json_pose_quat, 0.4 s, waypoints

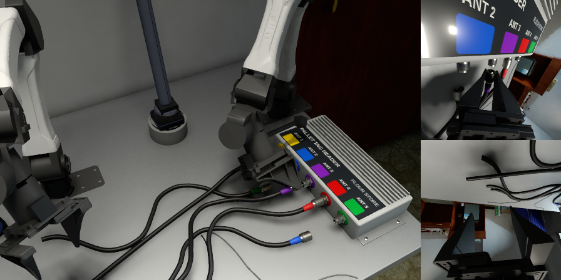R 318 -332 127, 58 22 -79, -46 88 -9, 75. L 323 167 43, 69 13 -72, 72 -1 69, 19. Camera 742 -267 747, -63 33 -70, 46 89 0
{"right": {"position": [0.318, -0.332, 0.127], "rotation": [0.324, -0.239, 0.915, 0.033], "gripper": 0.075}, "left": {"position": [0.323, 0.167, 0.043], "rotation": [0.220, 0.640, 0.670, 0.306], "gripper": 0.019}}

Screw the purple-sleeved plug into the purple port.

{"left": {"position": [0.325, 0.173, 0.039], "rotation": [0.245, 0.633, 0.654, 0.334], "gripper": 0.010}}
